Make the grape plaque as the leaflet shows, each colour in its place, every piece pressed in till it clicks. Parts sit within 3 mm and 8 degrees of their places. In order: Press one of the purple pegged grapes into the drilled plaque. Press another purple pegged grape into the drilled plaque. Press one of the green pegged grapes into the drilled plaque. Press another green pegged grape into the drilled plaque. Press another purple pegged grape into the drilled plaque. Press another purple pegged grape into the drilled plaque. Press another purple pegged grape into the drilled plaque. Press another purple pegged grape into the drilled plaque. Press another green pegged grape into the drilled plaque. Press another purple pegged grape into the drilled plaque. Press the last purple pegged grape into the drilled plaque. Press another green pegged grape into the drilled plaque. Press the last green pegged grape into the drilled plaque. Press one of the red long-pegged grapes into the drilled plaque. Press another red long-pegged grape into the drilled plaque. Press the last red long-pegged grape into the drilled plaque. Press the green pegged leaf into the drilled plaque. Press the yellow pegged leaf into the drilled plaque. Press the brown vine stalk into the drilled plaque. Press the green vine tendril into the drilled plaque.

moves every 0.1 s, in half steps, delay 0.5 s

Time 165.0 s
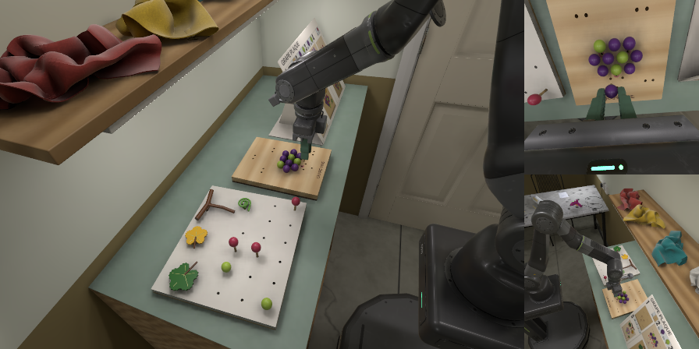C544 R521629399500600500535500594020e562506346

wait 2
R503498497
hold
R502502499
R502510499
R502518499
R502526499
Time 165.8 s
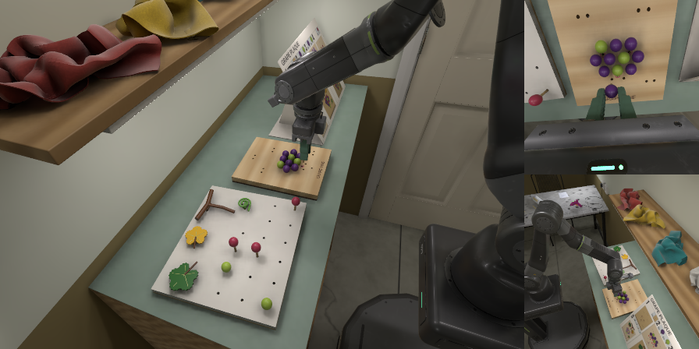C544 R521629398500600500535500594020e562506345

R503526497
R502522499
R502516499
R502512499
R503508497
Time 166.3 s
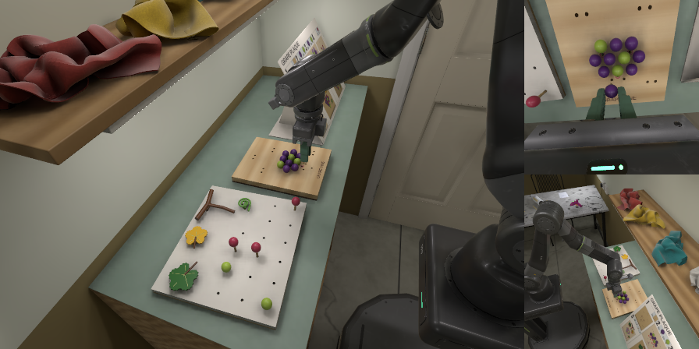C544 R521632398500600500535500594020e560508347

hold
hold
hold
hold
R500504497
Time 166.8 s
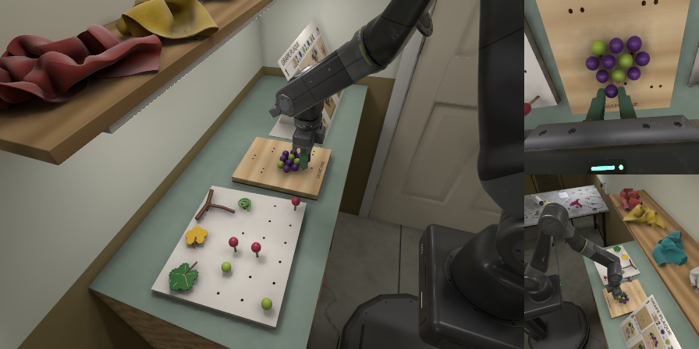C544 R521637398500600500535500594020e558509349

R502512499
R502518499
R502518499
R500518497
R502522496
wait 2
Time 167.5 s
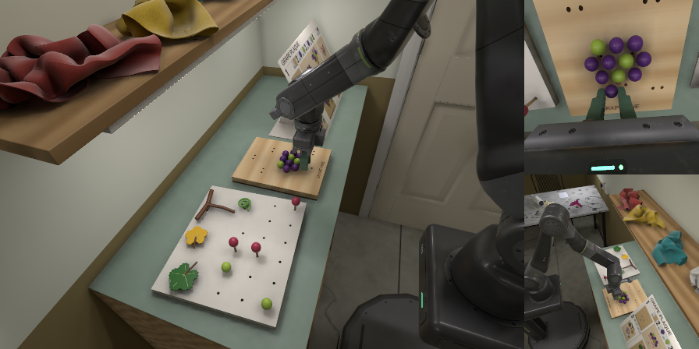C544 R521639398501600500535500594020e557510350

hold
R503506497
R503496497
R503494497
R502492496
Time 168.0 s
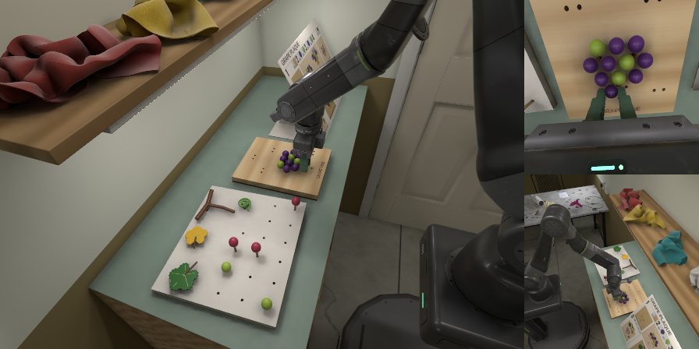C544 R521640398500600501535499594020e556511350

hold
hold
R502494499
hold
R502488499
R500480497
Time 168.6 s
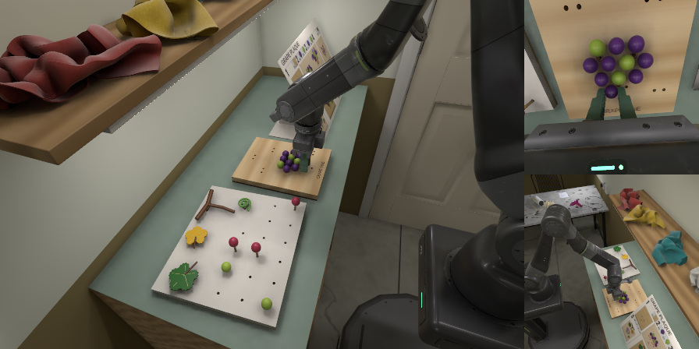C544 R521640398500600500535500594020e557511350

R500476497
R502478499
R502484499
hold
hold
hold
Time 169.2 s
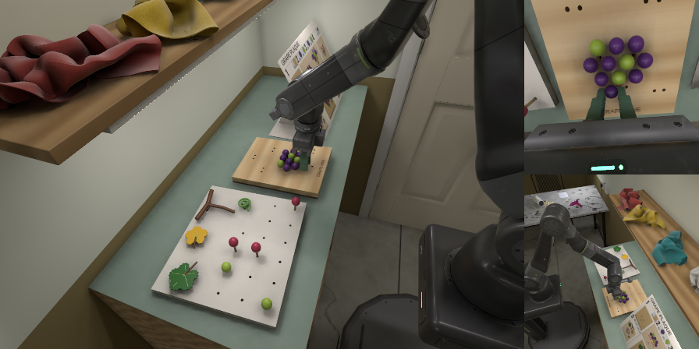C544 R521638398501600500535500594020e557510349

R503500497
R502506499
R502512499
R499514498
R499518498
R499518498
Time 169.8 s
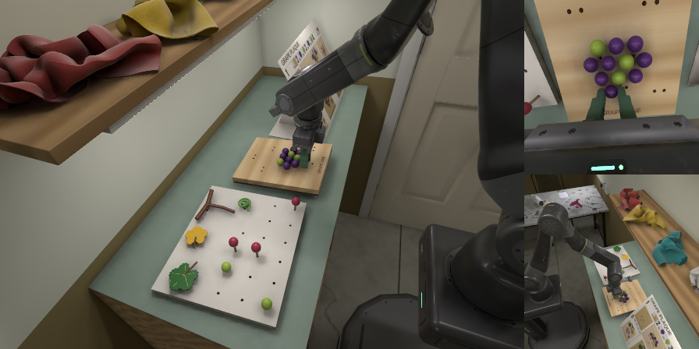C544 R521637398500600500535500594020e558509348

R502518499
R502524499
R502526499
hold
hold
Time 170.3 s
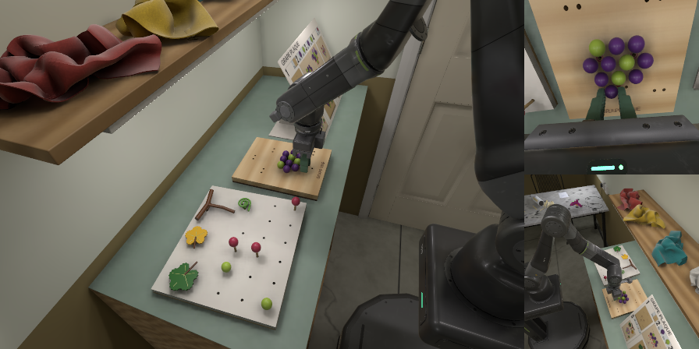C544 R521640398500600500535500594020e556511350

hold
R502508499
R502496499
R502492499
hold
hold
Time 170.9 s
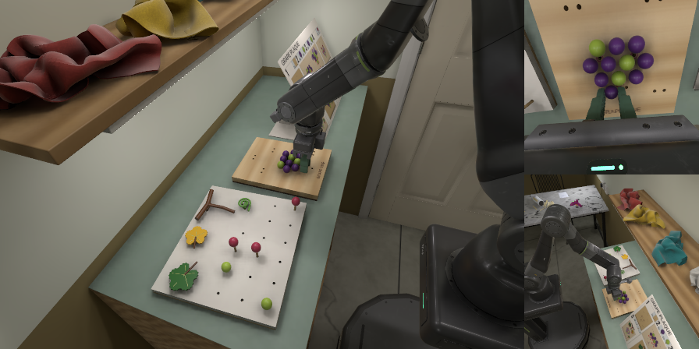C544 R521641398499600501535500594020e556511350

hold
R502494499500500503510
R502496499500500503505
R500496497500500500500
R500494497
hold
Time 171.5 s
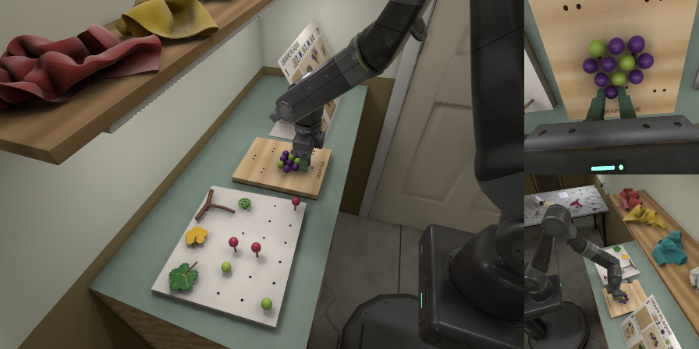C544 R521640398501600500535500594020e556511350

hold
R502498499
R502490499
R502478499
R502466499
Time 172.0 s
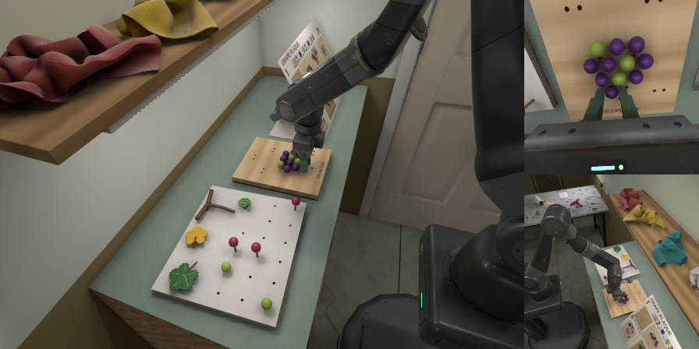C544 R521640398500600500535500594025e557510350

R499466498
R496478501
R496488501
hold
hold
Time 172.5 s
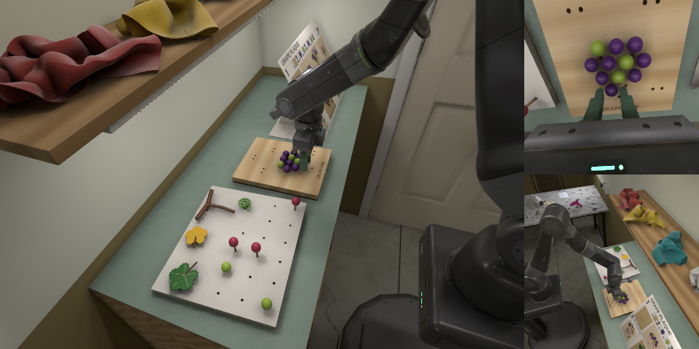C544 R521638398500600500535500594025e558509349

R502500499500500500475
hold
hold
hold
hold
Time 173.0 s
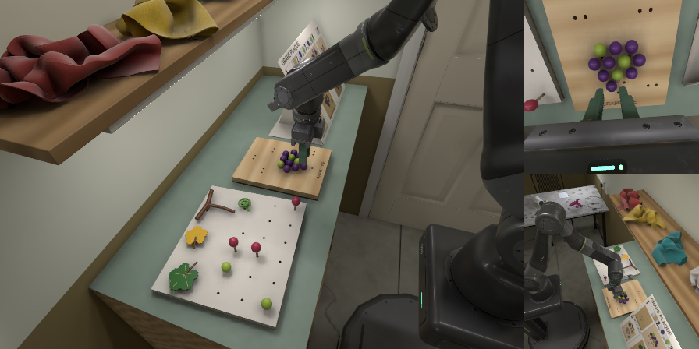C544 R520632399500600500535500594025e560508347

hold
hold
R500506497
R500514497
R502522499
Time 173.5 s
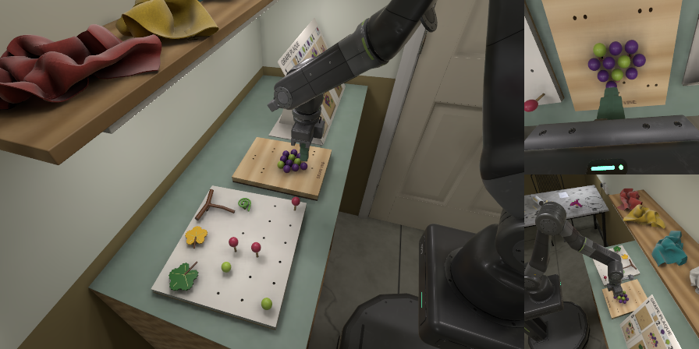C544 R520633399500600500535500594000e560508347

R502522499
R503522497
R502522499
R502524499
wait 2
R502510499
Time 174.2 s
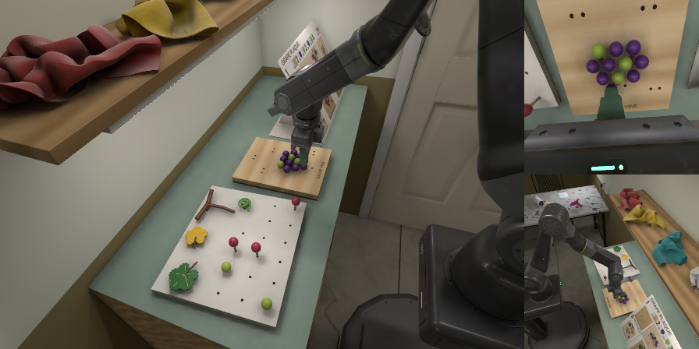C544 R520636399500600500535500594000e558509349

R501494494500500500536
R492470481500496500500
R479448461500492500500
R460458434500486500500
R447482412500482500500
R440496402500480500500
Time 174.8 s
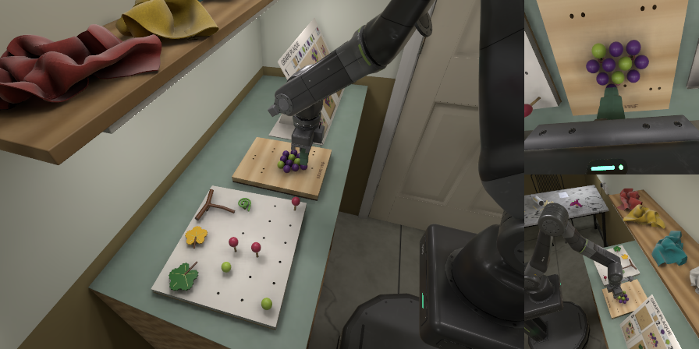C544 R520636399500600500535500594000e558509349

R441498401500478500500
R442500403498478501500
R442500403498478501500
R440498402498478501500
R440498402498478501500
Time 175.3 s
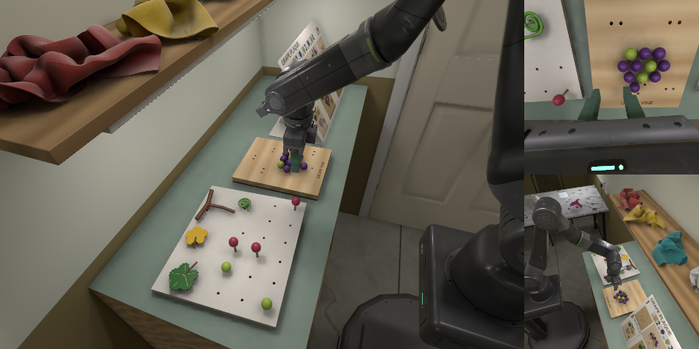C544 R511629383500600500524500597036e558505336

R441500404498480501500
R442498403500480500500
R442498403500478500500
R441500404498478501500
R446504413498480501500
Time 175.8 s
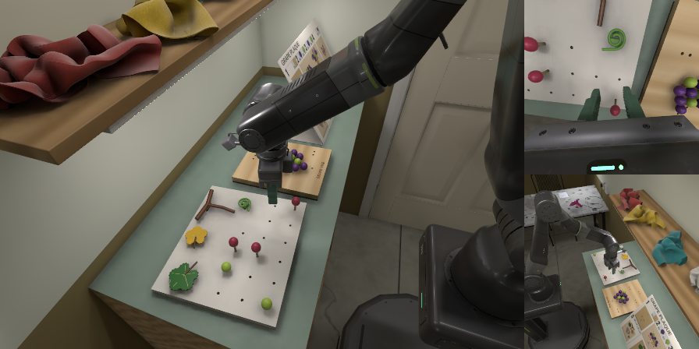C544 R496629360500600500506500600036e554506327

R456510425498482501500
R472518453
R490524478498496501500
R499516496
hold
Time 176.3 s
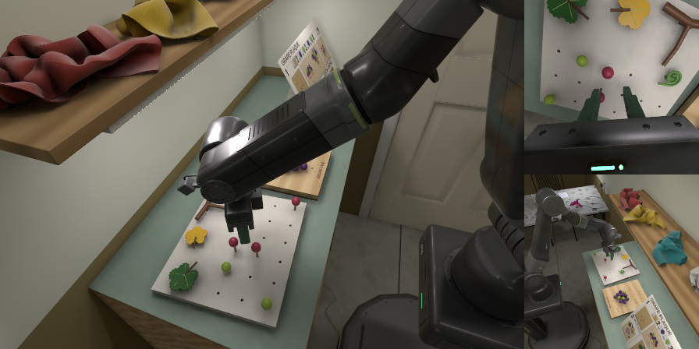C544 R478629331500600500484500599036e545510313

hold
hold
hold
hold
hold
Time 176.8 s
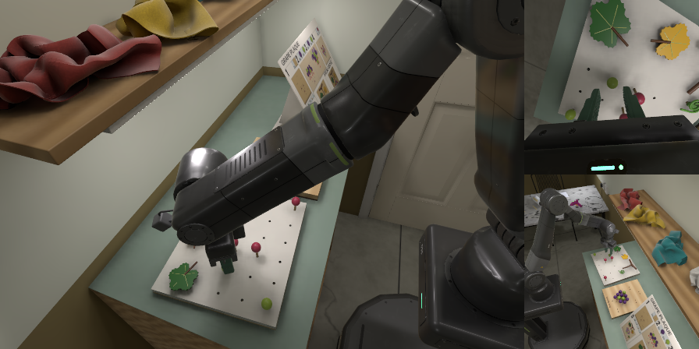C544 R473633323500600500478500597036e541513310

R503498503
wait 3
R501506502
R501512502
R500520500
R500524500
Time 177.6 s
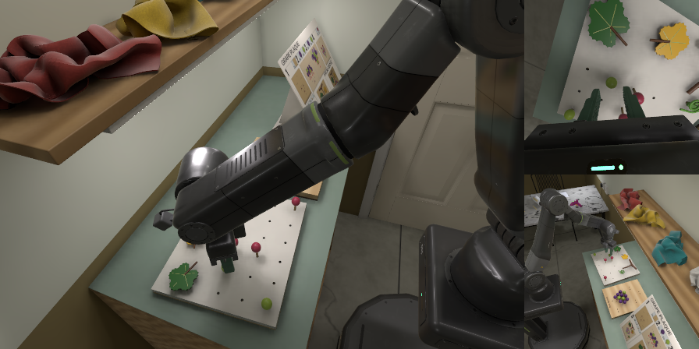C544 R473633323500600500478500597036e541513310

R503524500
R503518500
hold
R503500500
R503498500500500500464
hold
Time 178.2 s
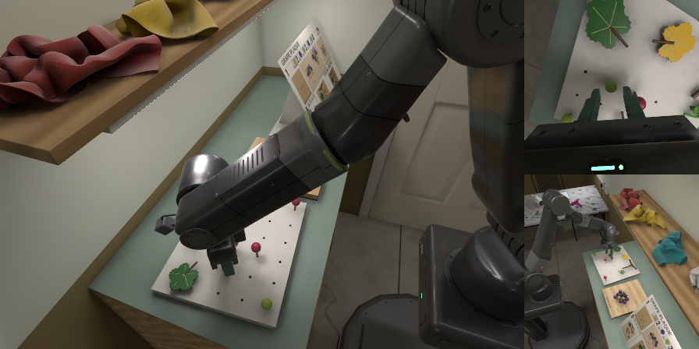C544 R473637323500600500478500597036e538514310

hold
hold
R501496502
R501486502
R503472500
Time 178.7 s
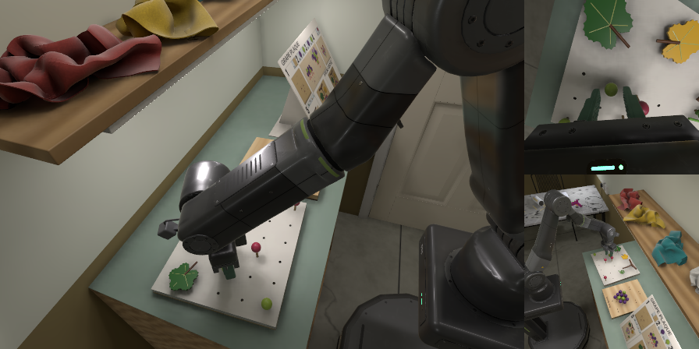C544 R473640323500600500478500597035e537516310

R503446500
R505428506
R519428531
R538442557500502500500
R551468577
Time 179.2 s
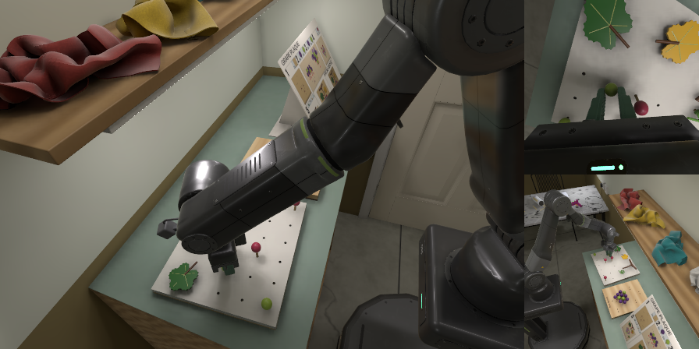C544 R473638323500600500478500597020e539514310

R557488587
R558500592502502499500
R560500590
R560498590
R560498591500502500500
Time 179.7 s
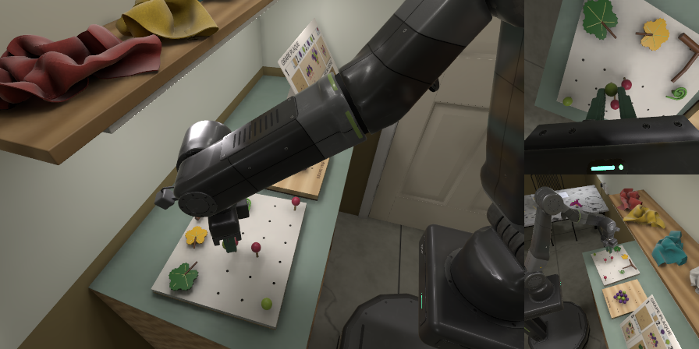C544 R478622331499600500478500598020e550506315

R560498591
R560500591502502499500
R560500591502502499500
R559498589
R559498589503502500500
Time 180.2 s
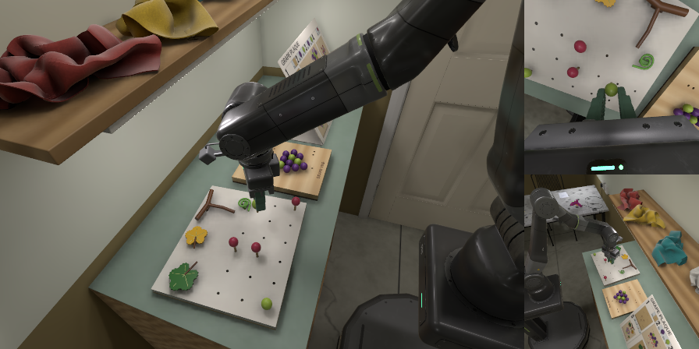C544 R491622353500600500479500598020e556504323

R559498589
R559498589500502500500
R557500587500502500500
R549512574
R537524555502502499500
